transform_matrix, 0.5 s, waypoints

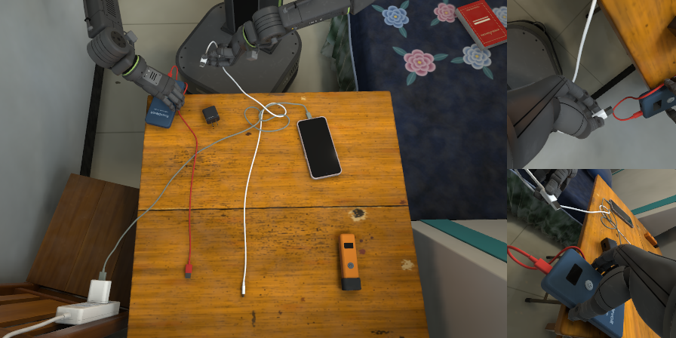R 486 97 672, 5 2 -100, -26 96 1, 63, tips 14 0 105, 16 76 106, 2 75 105, -11 76 102, -23 70 92. L 338 124 686, 54 -83 -9, 10 -4 99, 1, tips 15 -30 104, 19 -45 105, 5 -43 104, -8 -37 47, -18 -35 43. Base. Camera 810 559 1551, -29 -17 -94, -51 86 0
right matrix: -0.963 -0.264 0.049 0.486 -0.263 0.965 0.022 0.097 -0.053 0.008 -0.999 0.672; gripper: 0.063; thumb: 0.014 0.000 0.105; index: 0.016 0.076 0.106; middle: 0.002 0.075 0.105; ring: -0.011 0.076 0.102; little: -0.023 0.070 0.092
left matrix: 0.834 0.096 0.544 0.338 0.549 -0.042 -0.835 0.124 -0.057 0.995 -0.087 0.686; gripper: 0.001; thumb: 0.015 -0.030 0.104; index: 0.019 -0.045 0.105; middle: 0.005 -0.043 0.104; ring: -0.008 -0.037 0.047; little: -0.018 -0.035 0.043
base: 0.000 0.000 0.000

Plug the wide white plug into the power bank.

right matrix: -0.961 -0.270 0.050 0.487 -0.270 0.963 0.023 0.098 -0.055 0.009 -0.998 0.667; gripper: 0.049; thumb: 0.015 0.046 0.098; index: 0.017 0.049 0.103; middle: 0.003 0.060 0.103; ring: -0.011 0.070 0.102
left matrix: 0.835 0.097 0.542 0.380 0.548 -0.043 -0.836 0.079 -0.058 0.994 -0.089 0.664; gripper: 0.000; thumb: 0.020 -0.070 0.077; index: 0.014 -0.022 0.093; middle: 0.004 -0.024 0.092; ring: -0.009 -0.036 0.047; little: -0.018 -0.034 0.043
